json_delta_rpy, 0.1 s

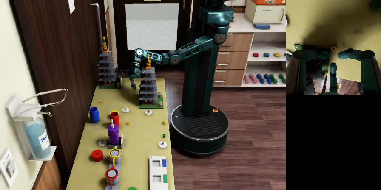R 145 -602 780, 13 5 -99, -80 60 -7, 29, tips 0 -23 136, 20 11 136, -20 11 136. Base. Camera 1679 -915 1808, -80 19 -57, 23 97 -1

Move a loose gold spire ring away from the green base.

{"arm": {"position": {"x": -0.2, "y": 0.2, "z": -3.4}}}
